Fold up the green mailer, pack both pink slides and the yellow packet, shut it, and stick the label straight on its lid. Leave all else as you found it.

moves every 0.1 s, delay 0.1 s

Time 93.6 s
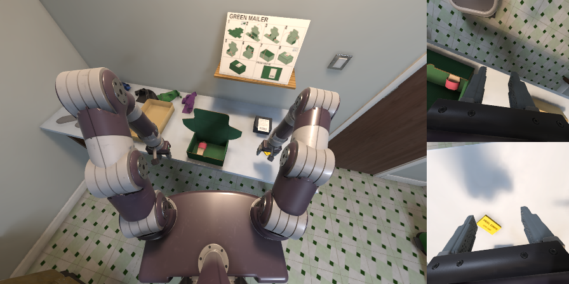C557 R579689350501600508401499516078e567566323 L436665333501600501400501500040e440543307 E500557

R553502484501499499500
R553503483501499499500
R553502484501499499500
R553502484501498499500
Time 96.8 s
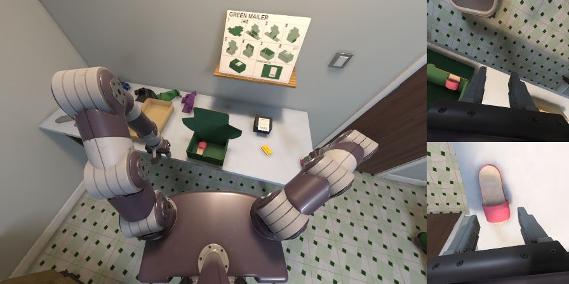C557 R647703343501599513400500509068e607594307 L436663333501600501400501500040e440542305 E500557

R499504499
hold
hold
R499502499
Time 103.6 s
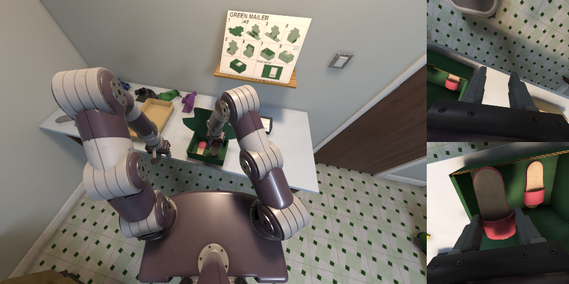C557 R502682365504599514404500526057e515565323 L436663333501600501400501500040e441542305 E500557

R503505506
R505514512
R505527512
R503537508
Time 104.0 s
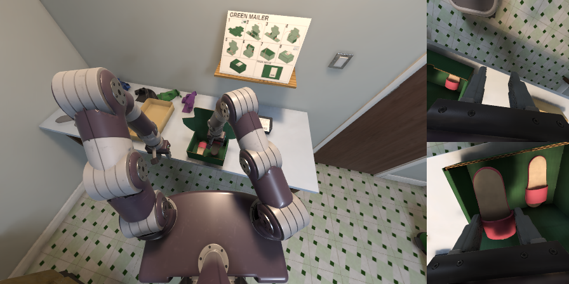C557 R503686368504599513404500526057e516568326 L436663333501600501400501500040e441542305 E500557

R502543503
R501543500
R500534499
R500525498
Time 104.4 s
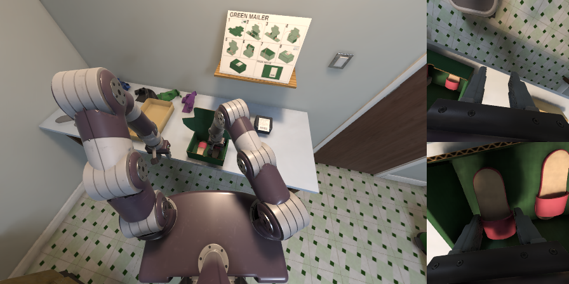C557 R504705370504599513404500526057e514584332 L436663333501600501400501500040e441542305 E500557

R500517498
R501512499
hold
R501501499
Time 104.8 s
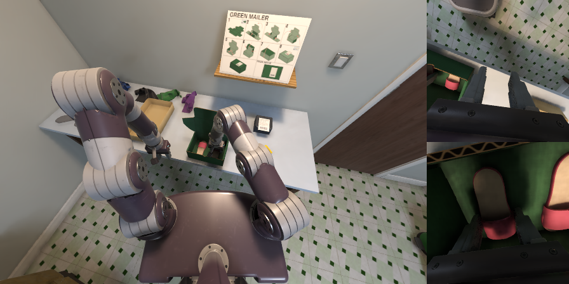C557 R504712370504599514404500526057e513592334 L436663333501600501400501500040e441542305 E500557

hold
hold
R500499499500500500512
hold
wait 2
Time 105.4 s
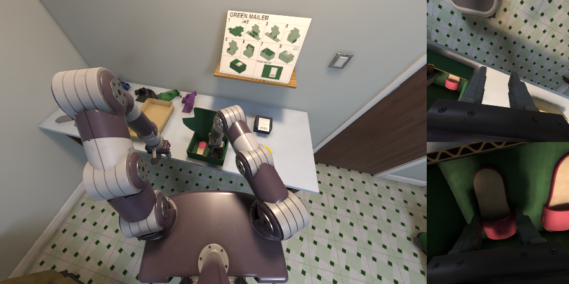C557 R504712370504599514404500526057e513592334 L436663333501600501400501500040e441542305 E500557

hold
hold
hold
hold
R501497499
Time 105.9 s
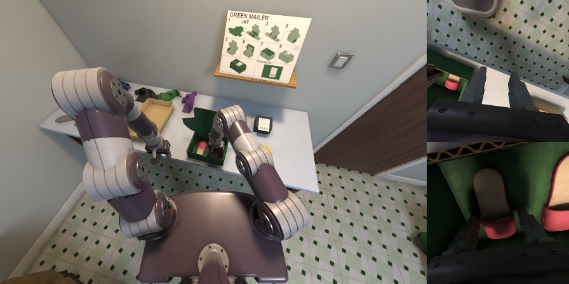C557 R504712370504599514404500526069e513592334 L436663333501600501400501500040e441542305 E500557

R501489499500500499500
R501478498499500497500
R501464498498501496500
R501455497498501496500
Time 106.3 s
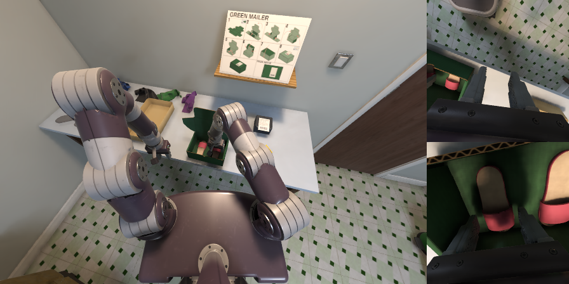C557 R504706369506599513404503526069e513588333 L436663333501600501400501500040e441542305 E500557

R503451496498500495500
R508453493497499496500
R521465487496496497500
R534478481496494498500
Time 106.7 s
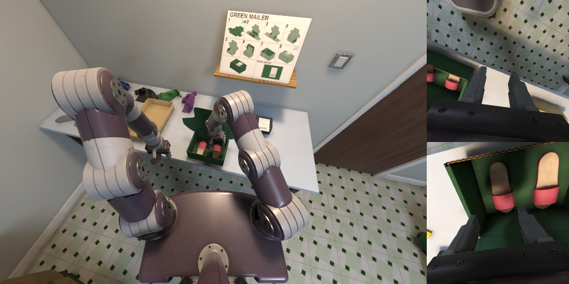C557 R506686368512599510404509525069e515572327 L436663333501600501400501500040e441542305 E500557

R542488477496493499500
R545493476495492500500
R546495477495491500500
R546496478496491499500
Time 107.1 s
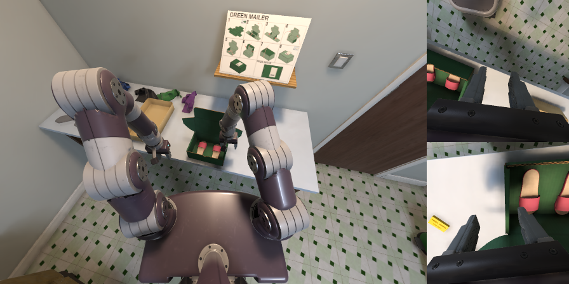C557 R524681358511599505401510513069e524562325 L436663333501600501400501500040e441542305 E500557

R547497480496491499500
R548498484496491500503
R549499487496491500500
R548499489496491500500
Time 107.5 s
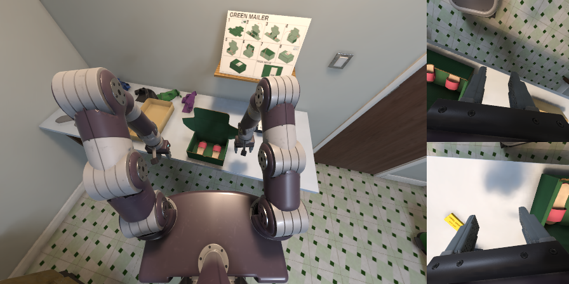C557 R544680351510599501401510499072e538558325 L436663333501600501400501500040e441542305 E500557

R539499492496492500500
R528499494497494499500
R515499496499497499500
R505499498
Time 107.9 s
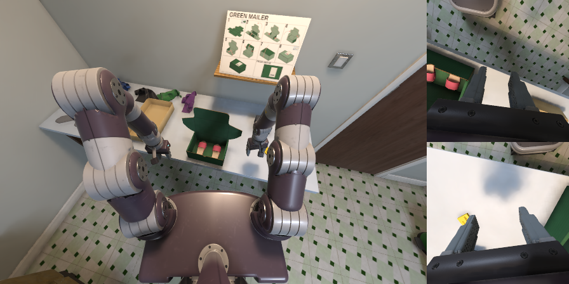C557 R558680348510599497401509488072e549557324 L436663333501600501400501500040e440542305 E500557

hold
hold
hold
hold
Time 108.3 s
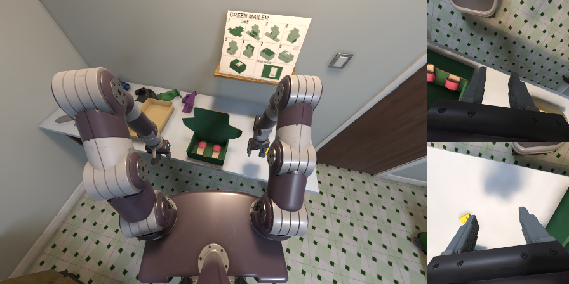C557 R559680347510599497401510488072e551557324 L436663333501600501400501500040e441542305 E500557

hold
R499499500
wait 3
R501499499
R503500501501500500500
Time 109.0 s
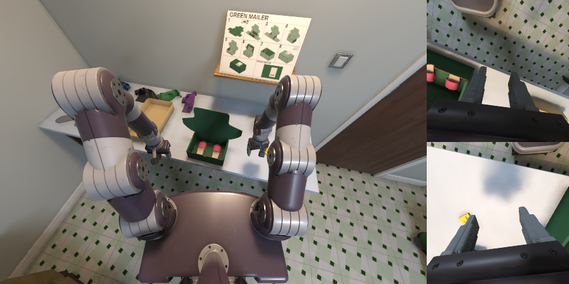C557 R559680348510599497401510488072e550557324 L436663333501600501400501500040e441542305 E500557

R505500506502499499500
R508500511504499498500
R511501516506498498500
R513501520508497498500
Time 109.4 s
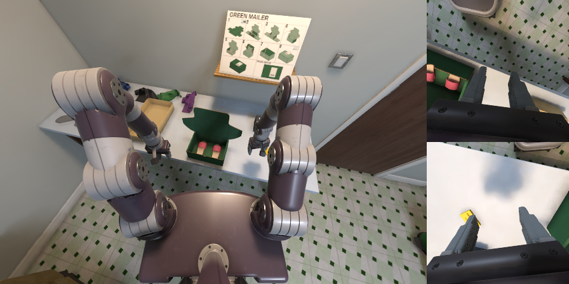C557 R561680351512599501401512487072e551558325 L436663333501600501400501500040e441542305 E500557

R515500524509497498500
R515500527510497499500
R514500529511496500500
R512499529511495501500
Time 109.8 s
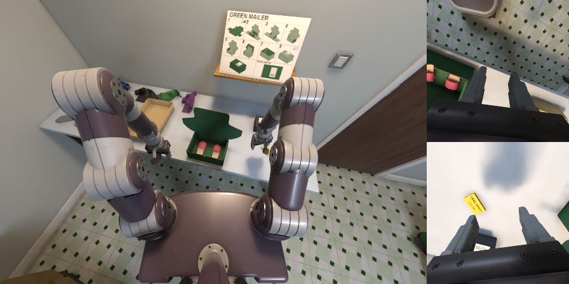C557 R567681361514598514402516485072e555560326 L436663333501600501400501500040e441542305 E500557

R510499528511494502500
R508499526510493504500
R506500521507492505500
R506502515504492506500
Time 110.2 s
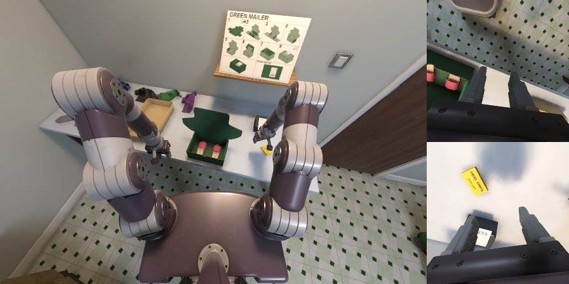C557 R571682372510596528403516480072e560564327 L436663333501600501400501500040e441542305 E500557

R506504508501493507500e515510501 Le500500501
R507505502498493506500e514511498
R509508492495493505500e513512497
R513506488493494503500e515508499 Le499498502
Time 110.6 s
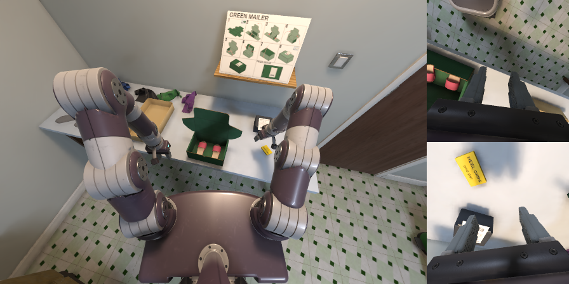C557 R574684377496595532405507468072e566567327 L436663333501600501400501500040e440542305 E500557

R516509483491495501500
R519509481490496500500
R521508479490497498500
R522507479490497496500
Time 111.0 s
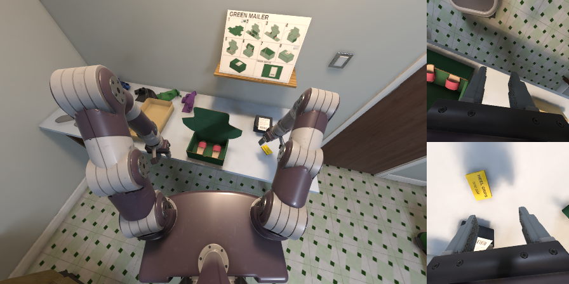C557 R580687372491597522408500461072e573570327 L436662333501600501400501500040e440541305 E500557

R522506480491498495500
R522504482492499495500
R518503485493499496500
R515501489495500496500
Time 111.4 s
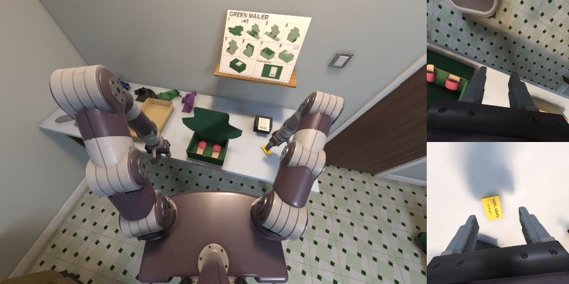C557 R591690363496600506409499458072e577573327 L436662333501600501400501500040e440541305 E500557

R510500493496500496500
R504500495
hold
R500499499
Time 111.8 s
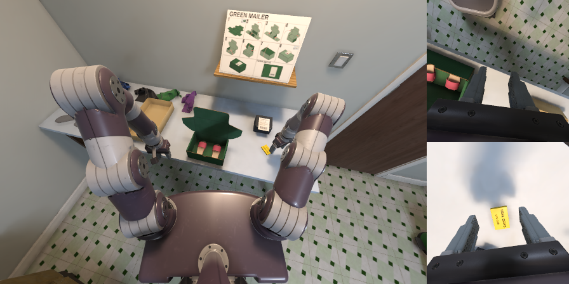C557 R595691360500600500409500458072e578574327 L436662333501600501400501500040e440541305 E500557

hold
hold
R496503506
R493508514
R490513522
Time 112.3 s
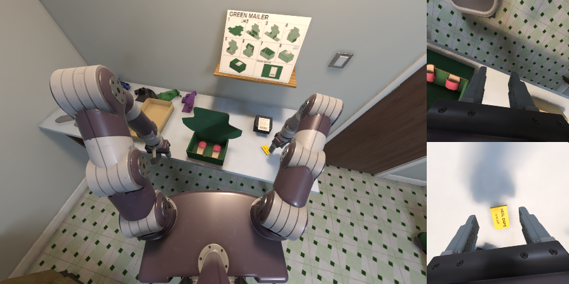C557 R595692362500600500409500458072e578575328 L436662333501600501400501500040e440541306 E500557

R488518526
R489526523
R492531515
R496528507
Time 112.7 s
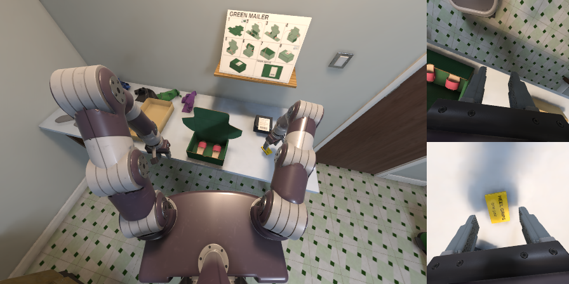C557 R590702372500600499409500458072e574586333 L436662333501600501400501500040e440541305 E500557

R499520501
R500510499
hold
R499499499
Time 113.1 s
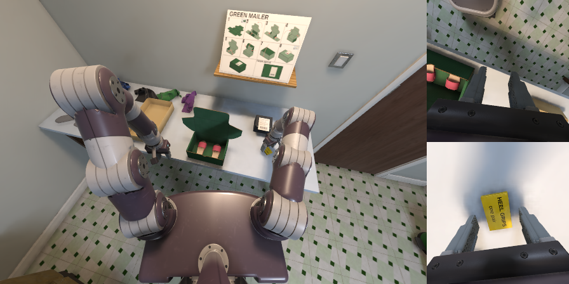C557 R590710373500600499409500458072e574595335 L436662333501600501400501500040e440541305 E500557

R499499499
hold
hold
R500501499
R500502499
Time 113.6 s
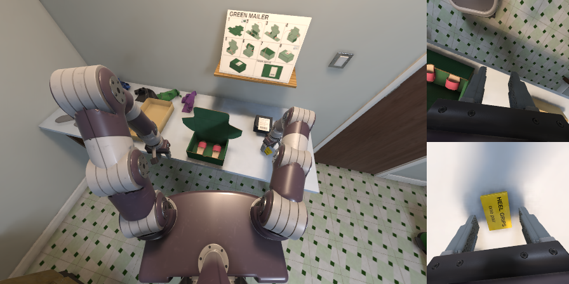C557 R590710373500600500409500458072e574595335 L436662333501600501400501500040e440541305 E500557

R500504499
R500506499
R500507499
R499506500
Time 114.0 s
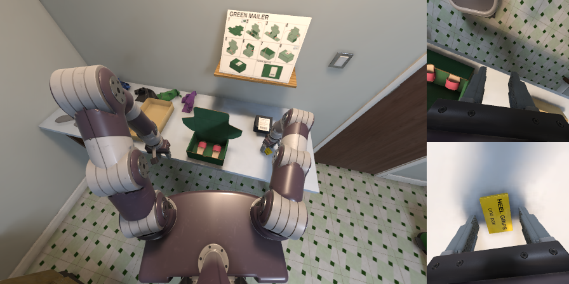C557 R590712373500600500409500458072e574597335 L436662333501600501400501500040e440541305 E500557

R499505500
R500503499
R500502499
hold
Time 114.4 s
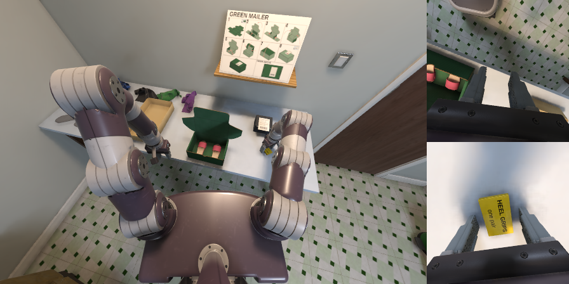C557 R590714373500600500409500458072e574599336 L436662333501600501400501500040e440541305 E500557

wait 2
R500501499500500500497
R500500499
R500499498
R500499498500500500497
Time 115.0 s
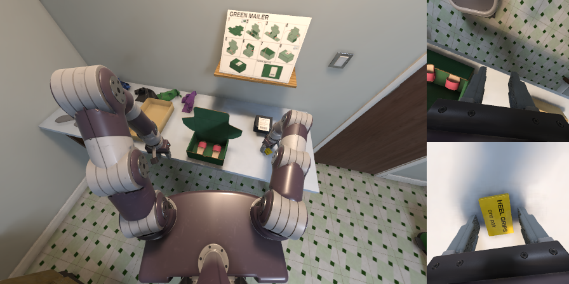C557 R590714373500600500409500457069e575599336 L436662333501600501400501500040e440541305 E500557

hold
R499499499500500500497
hold
R499499499500500500497
